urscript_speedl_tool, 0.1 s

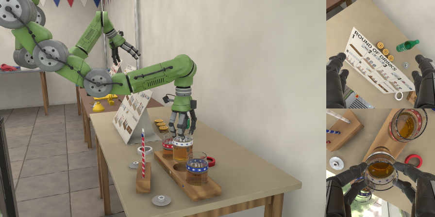R 71 366 1028, -1 100 0, 56 1 83, 48, tips 19 -32 146, 18 32 146, -18 32 146, -18 -31 146. L -206 129 1622, 44 85 29, 83 -26 -49, 126, tips 18 74 147, 18 -74 147, -18 -74 147, -18 74 147. Base. Camera 543, 0 25 97, 100 1 0

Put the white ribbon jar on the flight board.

speedl(in_tool([-0.006, 0.003, 0.052, 0.00, 0.00, 0.00]), a=5) # right
rq_move(189) # right
set_thumb([0.000, 0.000, 0.000]) # right
set_index([0.000, 0.000, 0.000]) # right
set_middle([0.000, 0.000, 0.000]) # right
set_ring([0.000, 0.000, 0.000]) # right
speedl(in_tool([0.000, 0.000, 0.000, 0.00, 0.00, 0.00]), a=5) # left
rq_move(0) # left
set_thumb([0.000, 0.000, 0.000]) # left
set_index([0.000, 0.000, 0.000]) # left
set_middle([0.000, 0.000, 0.000]) # left
set_ring([0.000, 0.000, 0.000]) # left
set_base([0.000, 0.000, 0.00])
